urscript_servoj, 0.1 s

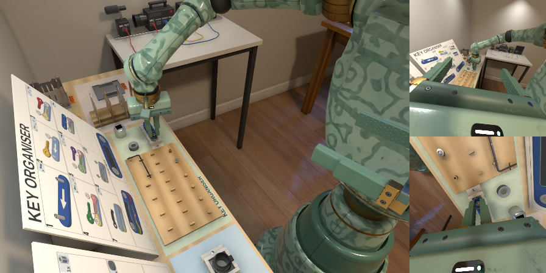R joints 73 66 -91 87 104 -80 146, 452 -443 45, 0 0 -100, 98 -19 0, 11. L joints 23 28 -20 143 -121 65 -42, 341 17 354, 21 -97 -7, -97 -21 -12, 110. Torso joints 366. Base. Camera 613 134 577, -37 -63 -69, -87 50 1
servoj([1.2756, 1.1589, -1.5961, 1.5170, 1.8155, -1.3908, 2.5479]) # right
rq_move(230) # right
servoj([0.3966, 0.4834, -0.3469, 2.4900, -2.1032, 1.1377, -0.7292]) # left
rq_move(0) # left
set_torso([0.366])
set_base([0.000, 0.000, 0.0000])

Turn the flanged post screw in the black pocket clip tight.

servoj([1.2641, 1.1610, -1.5794, 1.5215, 1.8131, -1.3978, 2.3512]) # right
set_base([0.000, 0.000, 0.0001])
